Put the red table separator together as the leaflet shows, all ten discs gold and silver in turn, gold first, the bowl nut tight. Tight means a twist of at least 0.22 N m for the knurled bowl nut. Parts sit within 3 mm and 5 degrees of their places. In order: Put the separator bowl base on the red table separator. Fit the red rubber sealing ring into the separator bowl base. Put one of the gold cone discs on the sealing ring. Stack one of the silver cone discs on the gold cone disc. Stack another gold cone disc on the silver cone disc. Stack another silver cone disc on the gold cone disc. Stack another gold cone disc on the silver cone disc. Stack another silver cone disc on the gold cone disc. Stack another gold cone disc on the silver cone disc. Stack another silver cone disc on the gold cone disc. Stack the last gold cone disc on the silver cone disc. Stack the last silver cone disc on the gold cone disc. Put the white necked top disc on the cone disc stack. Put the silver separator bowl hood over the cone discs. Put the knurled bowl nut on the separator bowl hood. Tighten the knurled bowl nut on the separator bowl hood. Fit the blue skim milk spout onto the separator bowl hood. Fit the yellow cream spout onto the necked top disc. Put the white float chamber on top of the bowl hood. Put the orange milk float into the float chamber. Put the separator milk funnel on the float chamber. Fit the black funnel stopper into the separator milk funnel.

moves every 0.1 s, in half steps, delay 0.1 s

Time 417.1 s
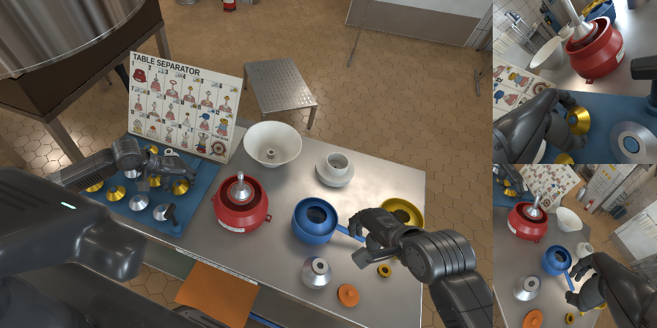C553 R565655312500600501488499599026t515526624i524567625m507567625r490541566l479540559e582611212 L448697377499600500407499463054t515488625i523419625m506419625r490460565l479461559e358658334

hold
Lm499500500
hold
Lt500503500i500497500m500497500
Lt500507500i500493500m500492500
Lt500507500
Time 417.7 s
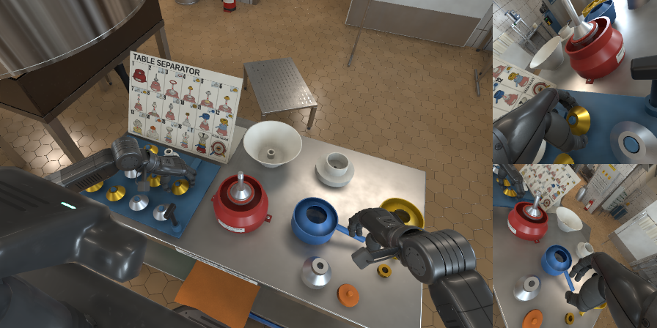C553 R565655312500600501488499599026t515526624i524567625m507567625r490541566l479540559e582611212 L448697377499600500407499463057t515489625i524417626m506417625r490459566l478461559e358658334

hold
hold
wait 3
L498478501
L498458501
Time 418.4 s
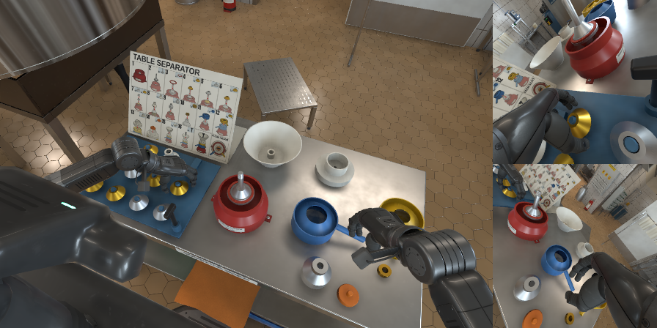C553 R565655312500600501488499599026t515526624i524567625m507567625r490541566l479540559e582611212 L448697377499600500407499463068t515495625i524412626m506411625r490459566l478461559e358658334

L498452501
L499458498
L500474500
L500490500
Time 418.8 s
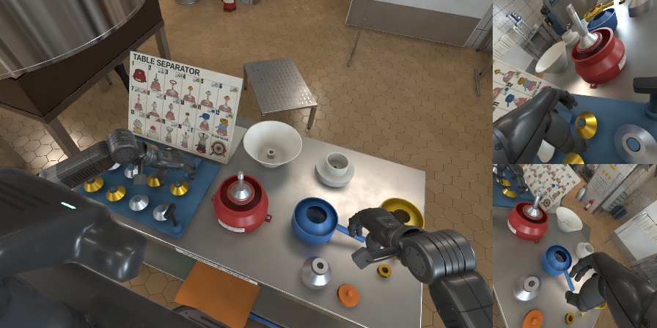C553 R565655312500600501488499599026t515526624i524567625m507567625r490541566l479540559e582611212 L448688377500600500407500463068t515495625i524412626m506411625r490459566l478461559e357655336

hold
hold
L498512501
L498524501502500499500
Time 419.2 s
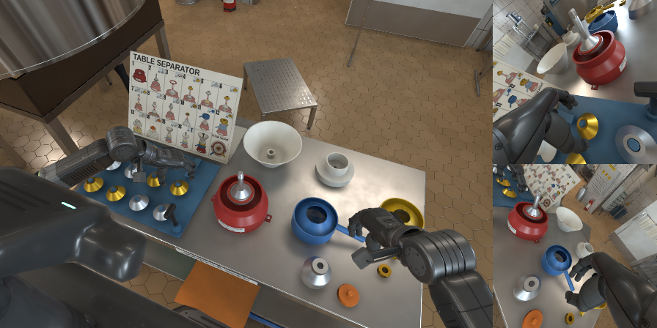C553 R565655312500600501488499599026t515526624i524567625m507567625r490541566l479540559e582611212 L448687377500600500407499463068t515495625i524412626m506411625r490459566l478461559e358655336

L498534501
L498536501499498498500
L500532500
L500524500
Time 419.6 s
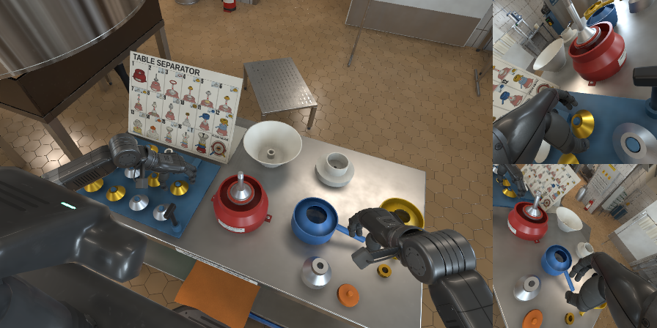C553 R565655312500600501488499599026t515526624i524567625m507567625r490541566l479540559e582611212 L448695378500600500407500462068t515495625i524412626m506411625r490459566l478461559e357657334

L500512500502500499500
hold
hold
L498500501
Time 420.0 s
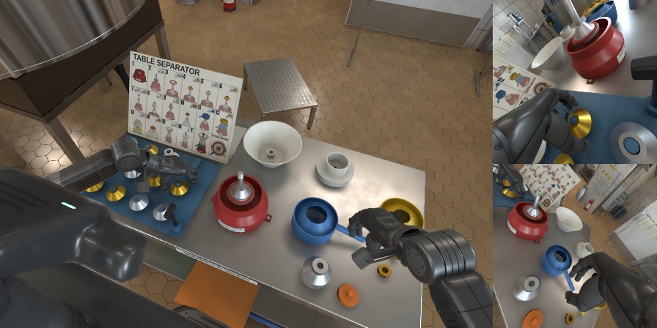C553 R565655312500600501488499599026t515526624i524567625m507567625r490541566l479540559e582611212 L448697378501600501407501462068t515495625i524412626m506411625r490459566l478461559e357658333

Lt500498500i500502500m500503500
Lt500495500i500504500m500505500
L497500499i500504500m500505500
Lt500496500i500505500m500505500
Lt500496500
Lt500498500i500501500r500500499l501500499
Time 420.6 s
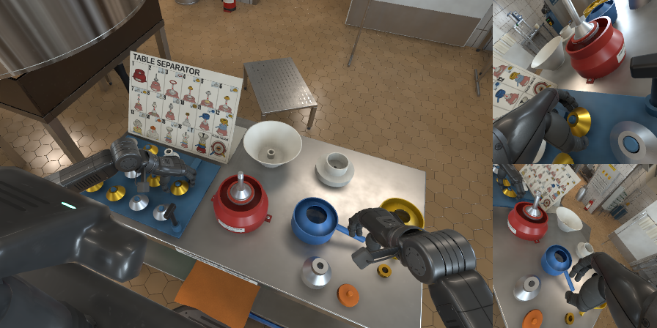C553 R565655312500600501488499599026t515526624i524567625m507567625r490541566l479540559e582611212 L448697378501600501407501462059t515491625i523417625m506417625r490459566l478461559e357658333

Lt500498500i500501500m500501500r500500498l501500498
Lt500498500m500502500
Li500502500r500500498
Lt500498500l500500499
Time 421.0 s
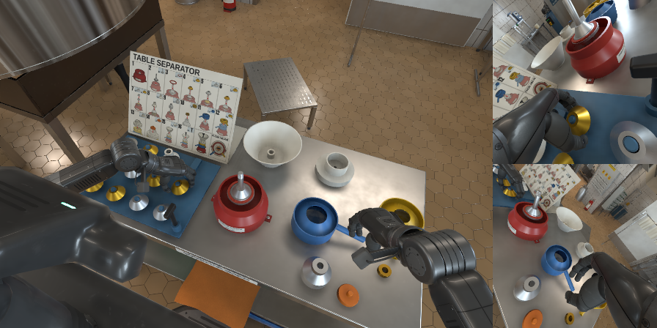C553 R565655312500600501488499599026t515526624i524567625m507567625r490541566l479540559e582611212 L448697378501600501407501462054t515488625i523418626m506419625r490460564l479461558e357658333

Lt500498500
Lm500499500
hold
Lr500500501l500500501
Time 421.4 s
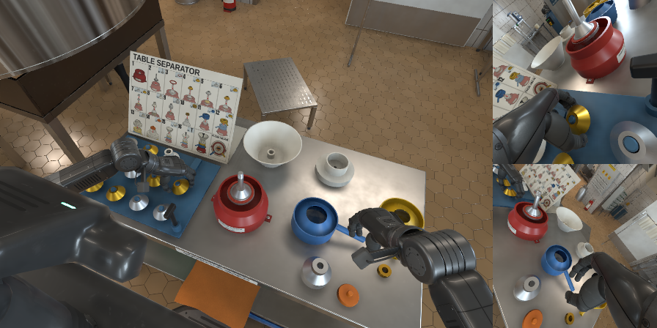C553 R565655312500600501488499599026t515526624i524567625m507567625r490541566l479540559e582611212 L448697378501600501407501462051t515486625i523420626m506420625r490460563l479461557e357658333

hold
Lt500501500i500499500
Lt500502500i500498500m500498500r500500501
Lt500506500i500494500m500494500r500500502l500500501
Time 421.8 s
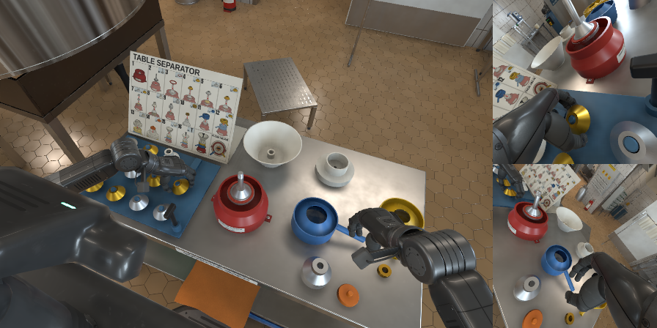C553 R565655312500600501488499599026t515526624i524567625m507567625r490541566l479540559e582611212 L448697378501600501407501462052t515487625i523419626m506419625r490460564l479461558e357658333

Lt500508500i500493500m500492500l500500502
Li500494500
hold
hold
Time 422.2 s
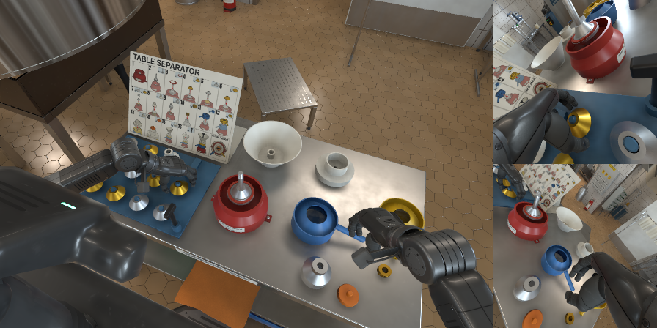C553 R565655312500600501488499599026t515526624i524567625m507567625r490541566l479540559e582611212 L448697378501600501407501462068t515495625i524411626m506411625r490460566l478461560e357658333

hold
L500478500
L500456500
L500448500
L500456500
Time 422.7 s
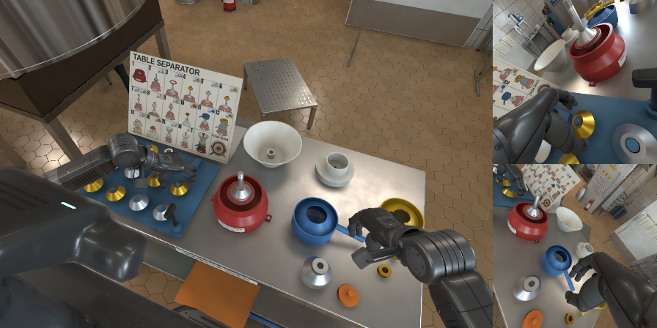C553 R565655312500600501488499599026t515526624i524567625m507567625r490541566l479540559e582611212 L448692378501600501407501462068t515495625i524411626m506411625r490460566l478461560e357657334

L498474501
hold
L498498501
hold
L500500500
L500512500
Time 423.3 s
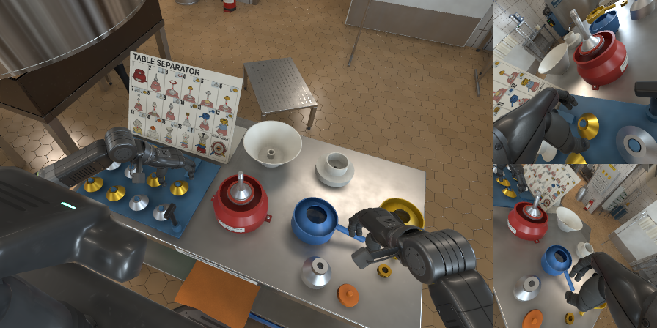C553 R565655312500600501488499599026t515526624i524567625m507567625r490541566l479540559e582611212 L448687378501600501407501462068t515495625i524411626m506411625r490460566l478461560e357655336

L500526500
L500534500
L498534501498502501500
L498530501
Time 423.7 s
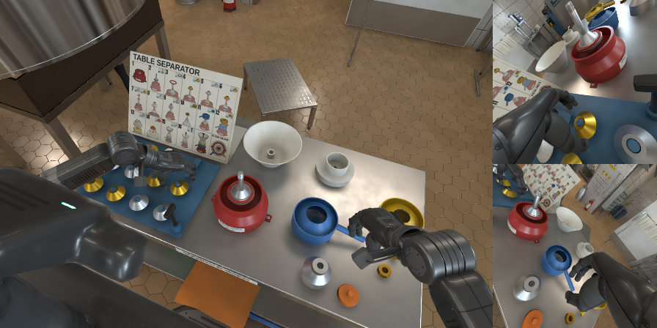C553 R565655312500600501488499599026t515526624i524567625m507567625r490541566l479540559e582611212 L448692378500600500407501462068t515495625i524411626m506411625r490460566l478461560e357657335

L500524500
L500514500
hold
hold
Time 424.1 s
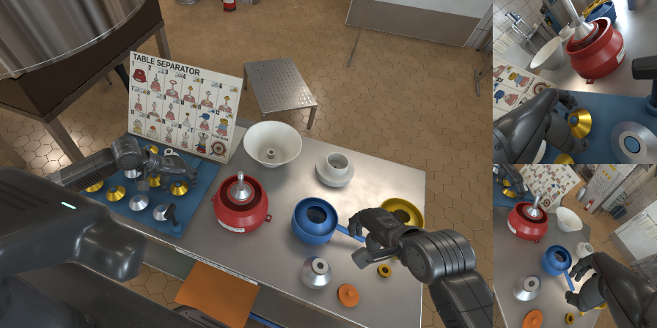C553 R565655312500600501488499599026t515526624i524567625m507567625r490541566l479540559e582611212 L448697378500600500407500463068t515495625i524411626m506411625r490460566l478461560e358658334

Lt500498500i500502500m500503500
Lt500496500i500504500m500505500
Lt500496500i500504500m500505500
L499500498t500496500i500504500m500505500
Lt500496500i500504500
Lt500499500i500501500m500501500
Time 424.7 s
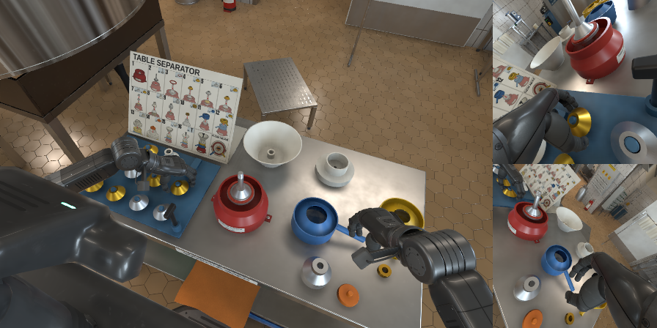C553 R565655312500600501488499599026t515526624i524567625m507567625r490541566l479540559e582611212 L448697378500600500407500463060t515491625i523416626m506417625r490460566l478461560e357658334

Lt500498500i500501500m500502500r500500499l501500498
Lt500499500m500501500r499500500l501500500
Lt500498500i500502500m500501500r500500499l500500499
Li500501500m500499500r500500501l500500501
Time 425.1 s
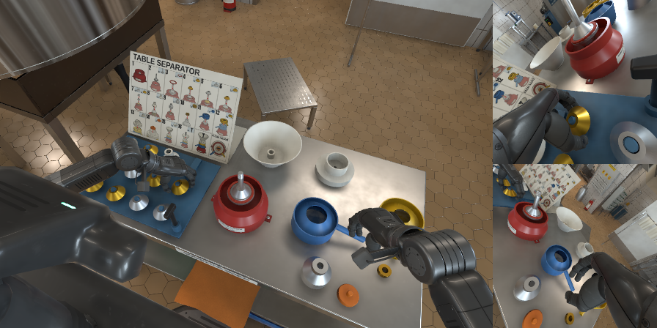C553 R565655312500600501488499599026t515526624i524567625m507567625r490541566l479540559e582611212 L448697377500600500407500463055t515489625i523418626m506419625r490460565l479461559e357658334

hold
hold
Lt500501500i500499500m500499500
Lt500507500i500493500m500493500
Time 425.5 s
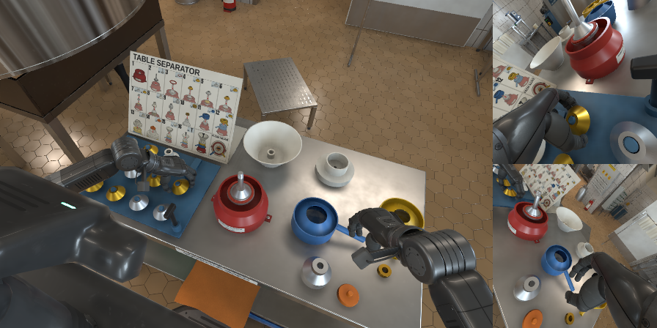C553 R565655312500600501488499599026t515526624i524567625m507567625r490541566l479540559e582611212 L448697377500600500407500463054t515488625i523419626m506419625r490460566l479461560e357658334

Li500493500m500493500
hold
Lt500502500
Li500499500
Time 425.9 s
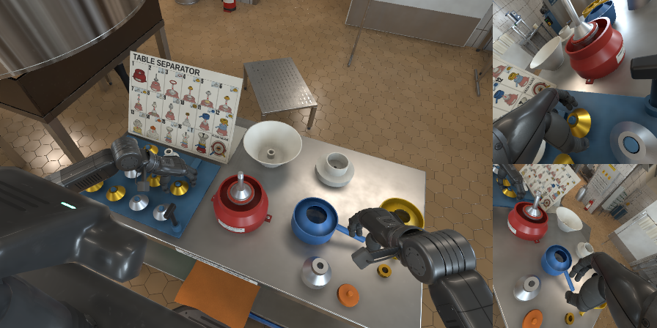C553 R565655312500600501488499599026t515526624i524567625m507567625r490541566l479540559e582611212 L448697377500600500407500463068t515495625i524412626m506412625r490460566l479461560e357658334

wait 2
L498478501
L498456501
L499448503
L500458500
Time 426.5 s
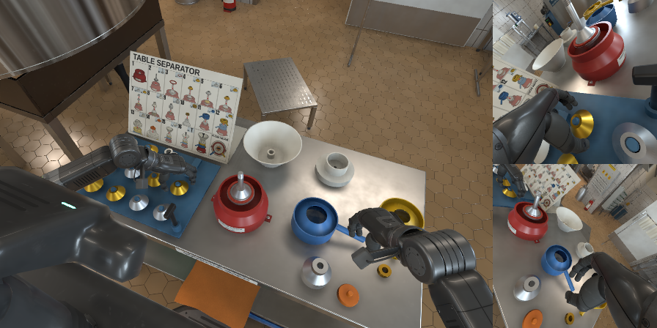C553 R565655312500600501488499599026t515526624i524567625m507567625r490541566l479540559e582611212 L448693378500600500407500463068t515495625i524411626m506412625r490460566l479461560e357657335

L500474500
hold
hold
hold
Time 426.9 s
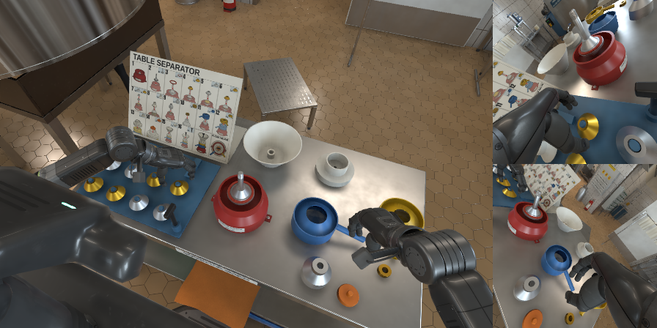C553 R565655312500600501488499599026t515526624i524567625m507567625r490541566l479540559e582611212 L448687378500600500407500463068t515495625i524411626m506412625r490460566l479461560e357655336

L498512501
L498524501
L498534501
L498536501
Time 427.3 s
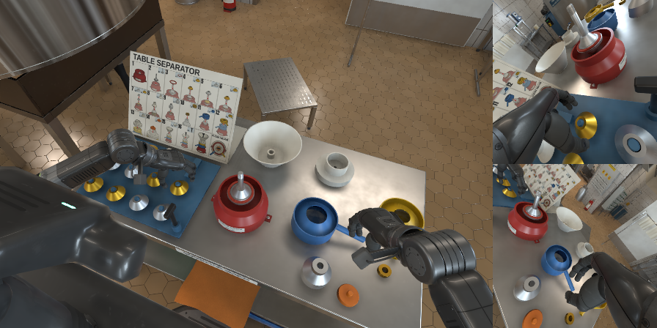C553 R565655312500600501488499599026t515526624i524567625m507567625r490541566l479540559e582611212 L448690378500600500407500463068t515495625i524411626m506412625r490460566l479461560e357656336

L497532499
L499524498501498502500
L500514500
L500504500502500499500
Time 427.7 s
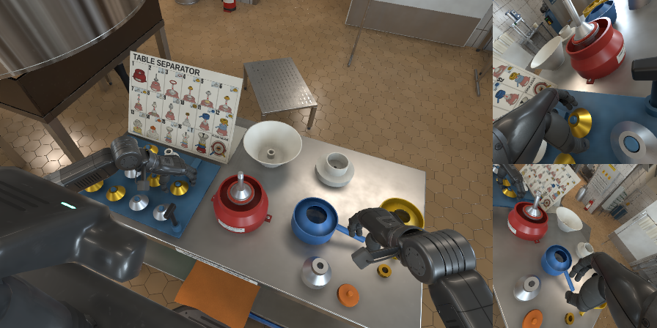C553 R565655312500600501488499599026t515526624i524567625m507567625r490541566l479540559e582611212 L448697378499600500407499462068t515495625i524411626m506412625r490460566l479461560e357658334

hold
hold
Lt500498500i500502500m500503500
Lt500496500i500504500m500505500
Li500504500m500505500
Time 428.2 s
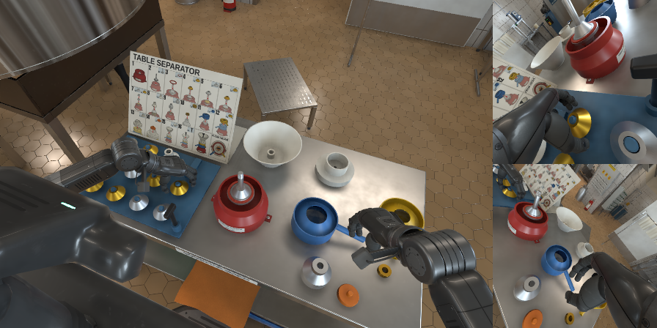C553 R565655312500600501488499599026t515526624i524567625m507567625r490541566l479540559e582611212 L448697378500600501407500463066t515494625i524412626m506413625r490460566l479461560e357658334

Lt500496500i500504500m500504500
Lt500496500i500504500
hold
Li500501500m500502500r500500499l500500499
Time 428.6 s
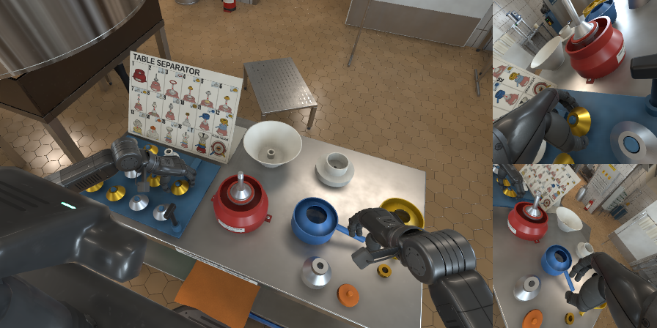C553 R565655312500600501488499599026t515526624i524567625m507567625r490541566l479540559e582611212 L448697378500600501407500463056t515489625i523418626m506418626r490460566l479461560e357658334

Lt500498500i500501500r500500498l500500498
Lt500499500r499500500l501500500
Lm500499500r500500501l500500501
Ll500500501
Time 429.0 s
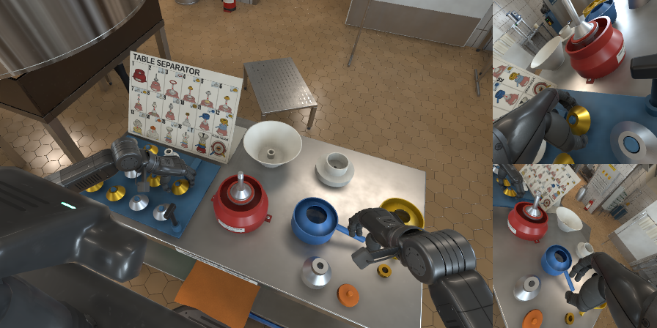C553 R565655312500600501488499599026t515526624i524567625m507567625r490541566l479540559e582611212 L448697378500600501407500463054t515488625i523419626m506419626r490460566l479461559e357658334

hold
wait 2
Lt500506500i500494500m500494500
Lt500507500i500492500m500493500
hold
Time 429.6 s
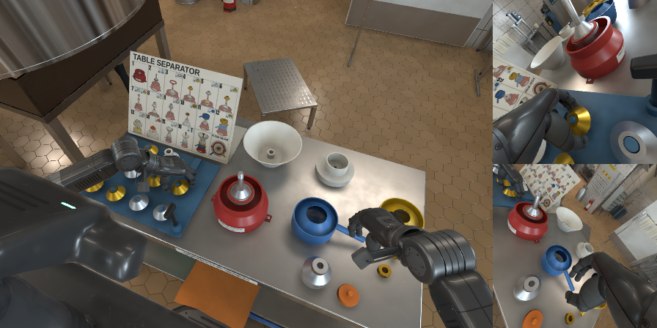C553 R565655312500600501488499599026t515526624i524567625m507567625r490541566l479540559e582611212 L448697378500600501407500463061t515491625i523415626m506415626r490460566l479461559e357658334

hold
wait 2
L498478501
L498456501
L500450500
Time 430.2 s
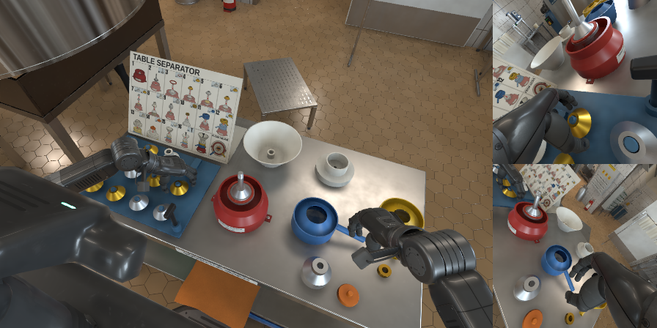C553 R565655312500600501488499599026t515526624i524567625m507567625r490541566l479540559e582611212 L448696378500600500407500463068t515495625i523411626m506412626r490460566l479461560e357658334

L500458500
L498474501
hold
hold
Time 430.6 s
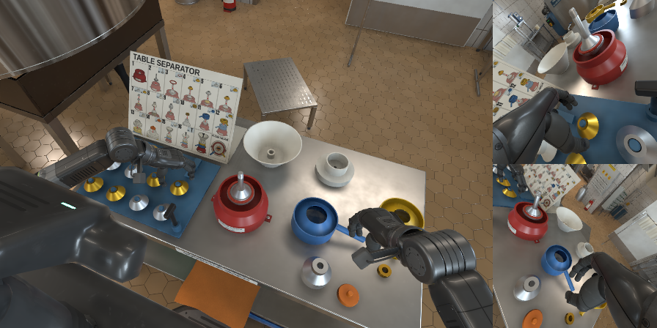C553 R565655312500600501488499599026t515526624i524567625m507567625r490541566l479540559e582611212 L448688378500600501407500462068t515495625i523411626m506412626r490460566l479461559e357655336

hold
L500512500
L500524500
L500534500498500501500
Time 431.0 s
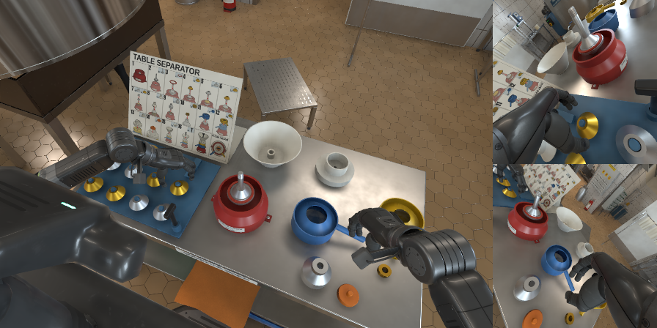C553 R565655312500600501488499599026t515526624i524567625m507567625r490541566l479540559e582611212 L448689378500600500407500463068t515495625i523411626m506412626r490460566l479461559e357655336

L500536500
L500532500
L500524500
L498512501
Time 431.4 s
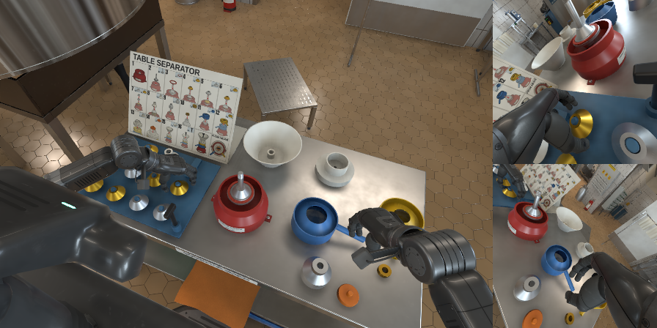C553 R565655312500600501488499599026t515526624i524567625m507567625r490541566l479540559e582611212 L448696378499600500407499463068t515495625i523411626m506412626r490460566l479461559e358658334

L497504499
hold
L500498500
hold
hold
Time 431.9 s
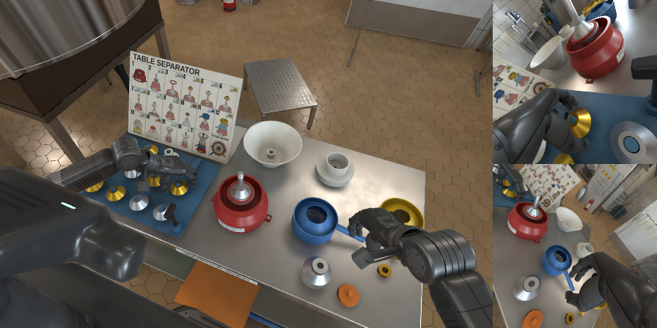C553 R565655312500600501488499599026t515526624i524567625m507567625r490541566l479540559e582611212 L448697378499600500407499463068t515495625i523411626m506412626r490460566l479461559e358658334

hold
L501498502
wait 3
L497500499t500496500i500504500m500505500
hold
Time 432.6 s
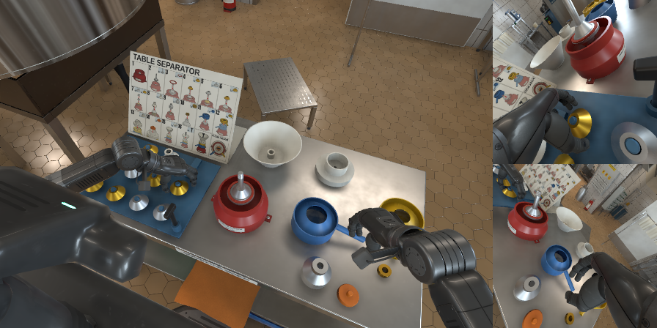C553 R565655312500600501488499599026t515526624i524567625m507567625r490541566l479540559e582611212 L448697378499600500407499463068t515495625i523411626m506412626r490460566l479461559e358658334

L497500499i500504500m500505500
Lt499496500i500504500m500503500
Li500504500
Lt500501500i500499500
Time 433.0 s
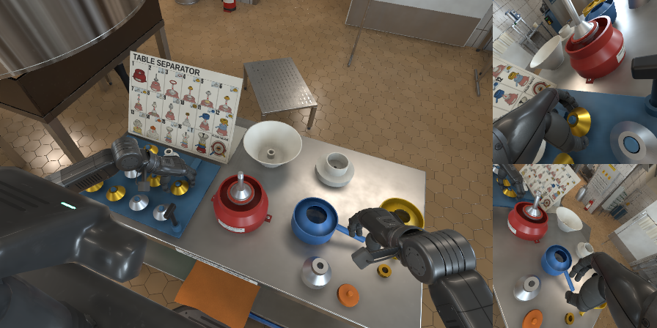C553 R565655312500600501488499599026t515526624i524567625m507567625r490541566l479540559e582611212 L448697378499600500407499463058t515490625i523417626m506418626r490460566l479461559e358658334

Lt500498500i500501500m500502500r500500499l500500499
Lt500499500m500501500r499500500l501500500
Lt500498500m500501500r500500499
Lt500498500i500502500r500500499l500500499
